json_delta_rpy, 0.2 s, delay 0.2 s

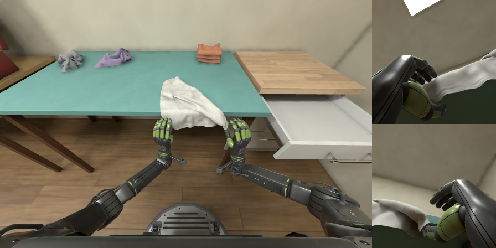R 451 -184 763, 82 34 47, -43 -19 88, 43, tips 15 18 124, 21 75 125, 4 76 126, -13 76 121, -27 78 110. L 483 71 741, 81 -21 55, 54 -13 -83, 55, tips 15 -12 124, 21 -82 125, 4 -82 125, -13 -83 122, -28 -84 109. Base. Head 0 48. Camera 100 -1 1158, 67 0 -74, 0 -100 0

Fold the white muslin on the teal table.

{"right": {"position": {"x": 0.2, "y": 0.1, "z": 2.6}}, "left": {"position": {"x": -1.9, "y": 0.0, "z": 0.5}}}
